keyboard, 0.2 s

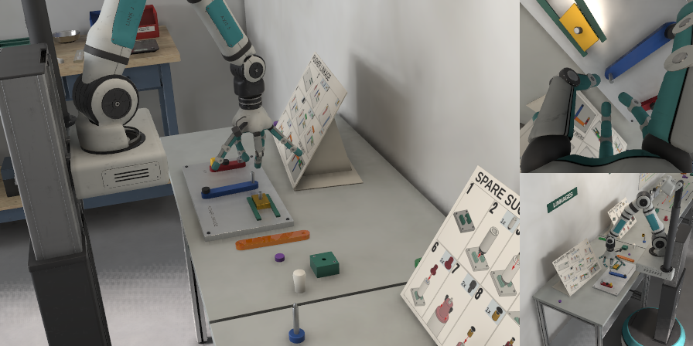R -61 702 1592, 0 100 1, -25 -1 97, 42, tips 0 -28 146, 113 -37 129, 17 24 147, -17 23 146, -112 -36 130. Base. Camera 803, -3 42 91, 100 7 0

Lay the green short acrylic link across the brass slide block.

> d24 f1 s40 q1
